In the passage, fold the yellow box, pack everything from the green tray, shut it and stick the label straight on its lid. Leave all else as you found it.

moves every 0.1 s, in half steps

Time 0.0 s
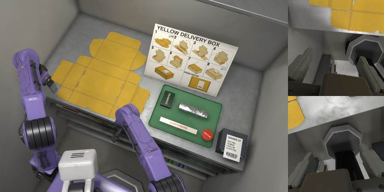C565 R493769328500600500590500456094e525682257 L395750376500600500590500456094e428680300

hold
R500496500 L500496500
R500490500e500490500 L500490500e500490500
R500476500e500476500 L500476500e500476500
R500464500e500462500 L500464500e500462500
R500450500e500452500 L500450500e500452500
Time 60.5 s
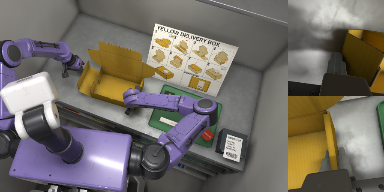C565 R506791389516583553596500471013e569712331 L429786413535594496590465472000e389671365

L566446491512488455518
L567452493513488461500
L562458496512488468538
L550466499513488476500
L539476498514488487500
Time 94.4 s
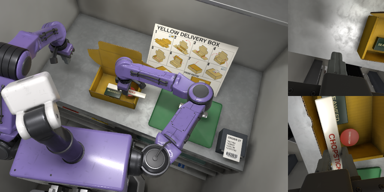C565 R486769381501600499530500595025e560698341 L418746409500600502595500470000e414642340

R376530537e392522563 Le498498501
R412530525
R449518514
hold
hold
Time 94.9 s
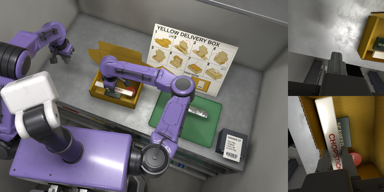C565 R472773386500600500530499595025e546701349 L418746409500600501595500469000e413642340

hold
hold
R500528500
R500556500
R502578499e491546500
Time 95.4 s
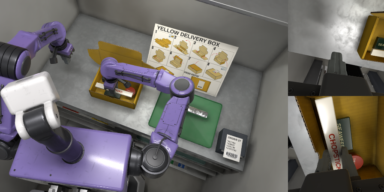C565 R472777385500600500530500595025e545703349 L418746409500600502595500470000e413642340

R500582500e492552497
R500570500e492544497
R500550500500500500510
R500528500
hold
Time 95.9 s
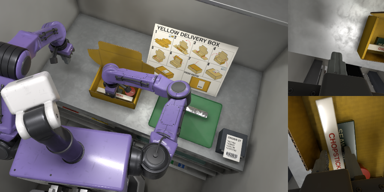C565 R472789386501600500530500595035e544710349 L418746409500600502595500470000e413642340

hold
hold
hold
R499458498
R504416498e517456499
R516386497e529436496
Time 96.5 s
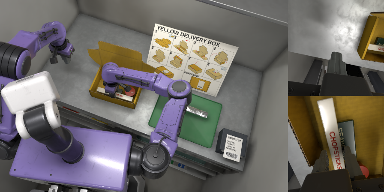C565 R472787386500600500530500595035e544708349 L418746409500600501595500470000e413642340

R536384492e542434487
R567408487e565448470
R597438482498502501500e587466454
R620468478e599482437
R631486475498502501528e602494425
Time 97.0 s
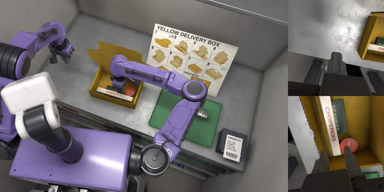C565 R485768383500600500531500595035e558699343 L417746409500600501595500470000e413642340

R635492473e597498418
R635496473499502498500e591500412
R635496473e583500407
R635498473499502498500e577502400
R638500474e570502398
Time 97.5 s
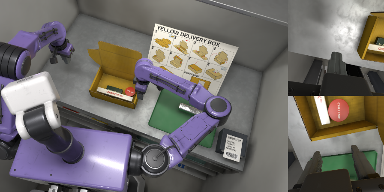C565 R511767378499600500532500595063e576698325 L418746409500600501595500470000e413642340

R637504472499502498500e561502397
R637508472e552504397
R634510471499502498500e542508399
R634512471
R634512471499502498500
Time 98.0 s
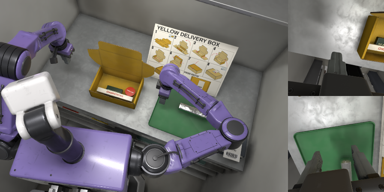C565 R538768373500600500533500594063e586700305 L418746409500600501595500470000e413642340

R634512471
R634512471500502500500
R634512471500502500500
R630518471
R616542475499502498500
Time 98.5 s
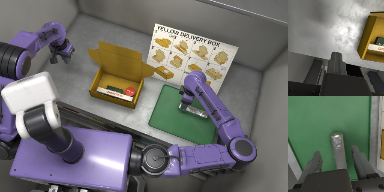C565 R565771367499600500534500594063e589700288 L418746409500600501595500470000e413642340

R594562479
R562556487
hold
hold
R504504498
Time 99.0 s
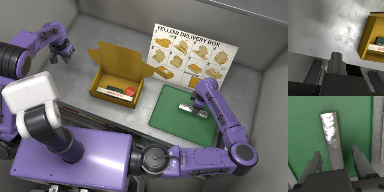C565 R577779365500600500534500594063e589700285 L418746409500600501595500470000e413642340

hold
hold
R497520499500502500500
R497540497500504500500
R494558496
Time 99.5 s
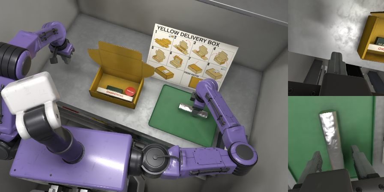C565 R577782364500600500535500594063e589701286 L418746409500600502595500469000e413642340

R497562497
R498554496
R499538498
R499522498
hold
